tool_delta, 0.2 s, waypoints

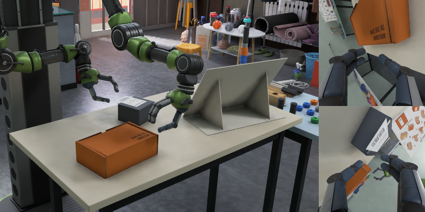R -182 645 1681, 80 46 -37, 59 -71 39, 40, tips 0 -29 146, 12 28 146, -12 28 147. L 13 618 1339, -67 60 -45, 61 78 14, 30, tips 0 24 145, 12 -23 147, -12 -23 147. Base. Camera 1555, 1 38 92, 100 -3 0

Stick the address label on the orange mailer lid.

R541507489489490539501t500500500i500500500m500500500 L500500500500500500501t500500499i500500500m500500500 B500500500
